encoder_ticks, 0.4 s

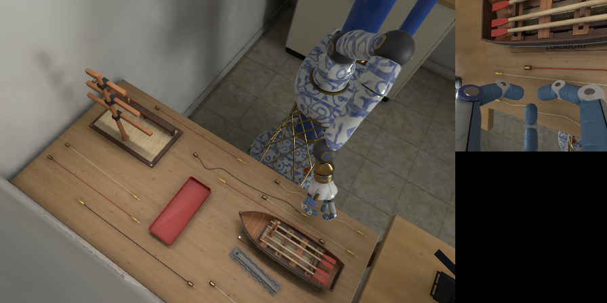R joints -37 40 -25 111 92 31 59, 569 226 108, 36 41 -84, -40 -74 -54, 21, tips 0 -20 133, 16 9 132, -16 9 132. Torso joints 589. Base. Camera 1043 90 1152, -42 -22 -88, -55 83 6
1632,2509,1760,3308,3097,2397,2714,21,0,-20,133,16,9,132,-16,9,132,589,0,0,2048

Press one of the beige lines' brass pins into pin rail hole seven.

1567,2647,1738,3066,2864,2512,2962,22,0,-19,133,16,9,132,-16,9,132,589,0,0,2048
